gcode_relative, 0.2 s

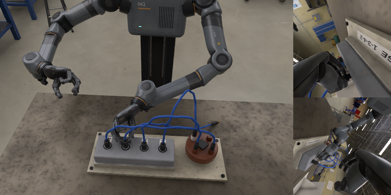R 571 -300 228, 89 43 -17, -42 90 10, 38, tips 17 20 124, 26 74 125, 6 74 125, -13 40 67. L 678 -64 109, 93 21 -31, -21 98 2, 12, tips 16 -33 123, 25 -61 124, 6 -63 125, -13 -41 63. Base. Camera 1186 77 856, -70 -8 -71, -11 99 0

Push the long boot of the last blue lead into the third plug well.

T1 G91 G1 X0.0 Y0.0 Z0.0 A0.0 B0.0 C0.0 S37.9
T2 G91 G1 X-0.4 Y-1.0 Z-3.4 A0.0 B0.0 C0.0 S0.0
